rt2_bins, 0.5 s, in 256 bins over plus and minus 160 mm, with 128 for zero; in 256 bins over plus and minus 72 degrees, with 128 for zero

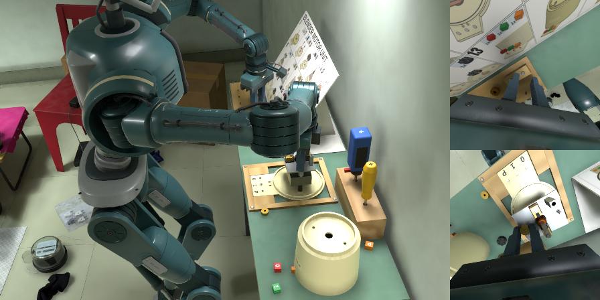R 434 -108 906, 0 0 -100, 30 95 0, 19. L 373 268 852, 0 1 -100, -72 -69 0, 25. Base. Camera 217 -1039 1734, 2 78 -63, 99 -8 -7

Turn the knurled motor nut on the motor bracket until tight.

0 127 128 128 128 128 165 176 128 128 128 128 128 128 198 128 128 128
